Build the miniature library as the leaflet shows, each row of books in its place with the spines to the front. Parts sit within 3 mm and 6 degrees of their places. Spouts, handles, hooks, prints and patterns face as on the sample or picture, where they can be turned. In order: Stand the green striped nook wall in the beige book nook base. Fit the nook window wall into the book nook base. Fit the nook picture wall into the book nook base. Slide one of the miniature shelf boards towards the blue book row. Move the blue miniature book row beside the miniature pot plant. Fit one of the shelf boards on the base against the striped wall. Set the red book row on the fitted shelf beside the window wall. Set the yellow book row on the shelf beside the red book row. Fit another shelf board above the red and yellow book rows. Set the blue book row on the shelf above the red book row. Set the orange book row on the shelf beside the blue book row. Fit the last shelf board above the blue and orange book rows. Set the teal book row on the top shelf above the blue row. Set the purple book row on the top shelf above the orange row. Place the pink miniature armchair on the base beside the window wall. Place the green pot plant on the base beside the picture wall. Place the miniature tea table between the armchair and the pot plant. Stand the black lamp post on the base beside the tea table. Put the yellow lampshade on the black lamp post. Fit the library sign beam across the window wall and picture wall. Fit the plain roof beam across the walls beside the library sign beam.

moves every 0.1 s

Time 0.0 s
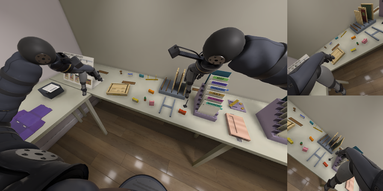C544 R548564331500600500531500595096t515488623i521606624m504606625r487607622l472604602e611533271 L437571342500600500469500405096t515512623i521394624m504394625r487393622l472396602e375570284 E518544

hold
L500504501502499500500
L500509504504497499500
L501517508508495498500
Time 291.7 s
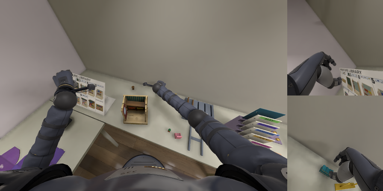C552 R533661394508597521536477591020t515522625i515571626m506543574r490540566l478539560e564604295 L400591349465571561536570439028t514482624i515424626m506456574r490460566l479461560e394615242 E500552

R499507500500501500500
R499515501
R499520501
R500520500
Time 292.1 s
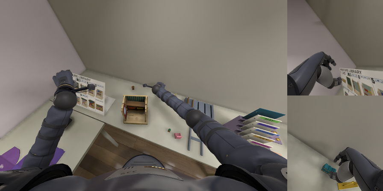C552 R533667395508597521537477590020t515522625i515571626m506543574r490540566l478539560e561605295 L400591349465571561536570439028t514482624i515424626m506456574r490460566l479461560e394615242 E500552

R500519500499500500500
R500515500
R499508500
hold
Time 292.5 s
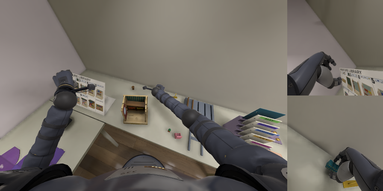C552 R533673394508598520537478590020t515522625i515571626m506543574r490540566l478539560e557604295 L400591349465571561536570439028t514482624i515424626m506456574r490460566l479461560e394615242 E500552

hold
Rt500505500i500494500
Rt500506500
Rt500506500i500493500
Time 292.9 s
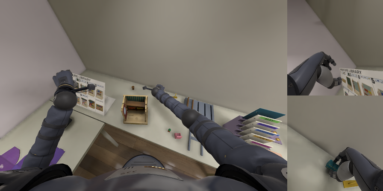C552 R533673394508598520537478590014t515526625i515567626m506543574r490540566l478539560e557604295 L400591349465571561536570439028t514482624i515424626m506456574r490460566l479461560e394615242 E500552

Rt500505500i500493500
Rt500505500i500493500
Rt500504500i501493500
Rt500502499i501496499
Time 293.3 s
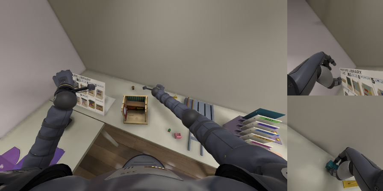C552 R533673394508598520537478590007t515530625i516561627m506543574r490540566l478539560e557604295 L400591349465571561536570439028t514482624i515424626m506456574r490460566l479461560e394615242 E500552

Rt500507498i501492497m500500498r500500498l500500498
Rt501508498i501491497m500500497r500500497l501500497
Rt501510498m500500497r500500497
Rm500500497r500500497l501501497
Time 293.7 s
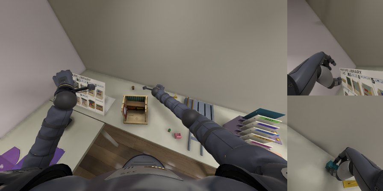C552 R533673394508598520537478590007t515530625i516560626m506544571r490540564l479539557e557604295 L400591349465571561536570439028t514482624i515424626m506456574r490460566l479461560e394615242 E500552

Rt501509498m500500497r500500497
Rm500500497r500500497l500500498
R500499500m500500497r500500497l500500498 L500501499
R500491499 L496506493500499500500
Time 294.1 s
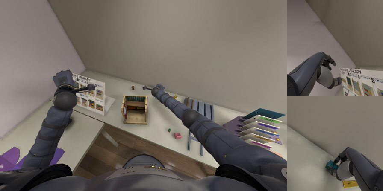C552 R533672394508598520537478590007t515530625i516560626m507544567r490540560l479540554e557604295 L400591349465571561536570439028t514482624i515424626m506456574r490460566l479461560e394615242 E500552

R499481497m500500497r500501498l500501498 L491514486500498500500
R494470488501499500500 L486523476500496500500
R488463480501498500500e524506492 L482530469500495500500
R484459474501498499500m500501499r500501499e522504492 L479534465500495500500
